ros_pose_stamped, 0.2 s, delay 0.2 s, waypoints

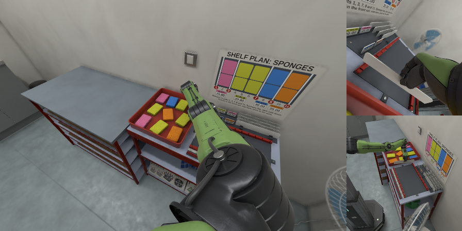R 336 -604 105, -16 17 -97, -96 -26 11, 0, tips 15 41 124, 23 54 125, 6 54 126, -10 43 56. Base. Head -49 46. Camera 104 -61 723, 46 -52 -72, -75 -66 0
pose: {position: {x: 0.3362, y: -0.6038, z: 0.1055}, orientation: {x: -0.786, y: 0.607, z: 0.115, w: 0.021}}
gripper: {position: 0.0000}
thumb: {thumb_x: 0.0151, thumb_y: 0.0406, thumb_z: 0.1237}
index: {index_x: 0.0234, index_y: 0.0542, index_z: 0.1252}
middle: {middle_x: 0.0064, middle_y: 0.0536, middle_z: 0.1257}
ring: {ring_x: -0.0100, ring_y: 0.0430, ring_z: 0.0558}
base: {forward: 0.0000, left: 0.0000, turn_left: 0.000}
head: {pan: -0.851, tilt: 0.798}

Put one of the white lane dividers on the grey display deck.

pose: {position: {x: 0.3395, y: -0.5864, z: 0.0735}, orientation: {x: -0.784, y: 0.613, z: 0.089, w: -0.031}}
thumb: {thumb_x: 0.0162, thumb_y: 0.0532, thumb_z: 0.1188}
index: {index_x: 0.0225, index_y: 0.0477, index_z: 0.1225}
middle: {middle_x: 0.0061, middle_y: 0.0479, middle_z: 0.1231}
ring: {ring_x: -0.0099, ring_y: 0.0431, ring_z: 0.0558}
head: {pan: -0.850, tilt: 0.798}
